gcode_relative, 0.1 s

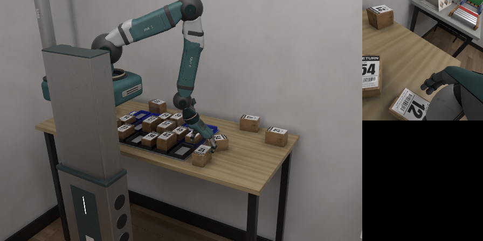R 291 -274 87, 24 30 -92, 7 -96 -29, 80, tips 15 -1 124, 21 94 125, 4 95 125. Base. Camera -978 -1007 851, 76 50 -40, 54 -84 -3

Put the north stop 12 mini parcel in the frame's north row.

G91 G1 X-0.1 Y-0.2 Z-2.1 A0.0 B0.0 C0.0 S79.6
